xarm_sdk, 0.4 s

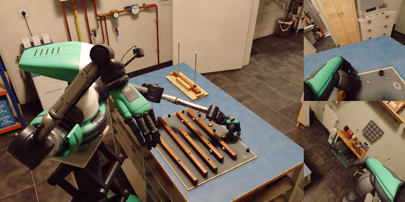R 431 -321 594, 0 1 -100, 88 -48 -1, 96, tips 15 -12 123, 21 106 124, 4 106 125, -13 107 122, -28 104 102. L 706 337 33, 33 -21 -92, -57 -82 -2, 2, tips 15 -35 124, 16 -61 125, 7 -44 67, -10 -40 59, -21 -40 54. Base. Camera 646 -847 1096, -26 77 -58, 95 29 -5
right.set_servo_cartesian([430.5, -321.3, 594.0, -179.7, -0.2, 61.3])
right.set_gripper_position(850)
right.move_thumb(15.0, -12.0, 123.1)
right.move_index(21.1, 105.6, 124.2)
right.move_middle(4.0, 106.3, 125.3)
right.move_ring(-12.5, 106.7, 121.6)
right.move_little(-28.1, 104.4, 102.2)
left.set_servo_cartesian([705.5, 336.7, 33.5, -178.9, -22.8, -34.9])
left.set_gripper_position(20)
left.move_thumb(14.9, -35.4, 124.1)
left.move_index(15.7, -61.1, 125.2)
left.move_middle(6.8, -44.2, 66.8)
left.move_ring(-9.7, -40.5, 59.0)
left.move_little(-21.5, -39.8, 53.5)
base.move(0.0, 0.0, 0.0)

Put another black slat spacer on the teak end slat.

right.set_servo_cartesian([430.2, -321.2, 594.1, -179.7, -0.2, 61.3])
left.set_servo_cartesian([675.8, 369.0, 98.2, -179.5, -22.5, -31.6])
left.set_gripper_position(0)
left.move_thumb(15.3, -41.4, 122.1)
left.move_index(16.4, -54.8, 123.2)
left.move_middle(6.8, -44.2, 64.2)
left.move_ring(-9.7, -41.7, 57.6)
left.move_little(-21.2, -40.2, 52.9)
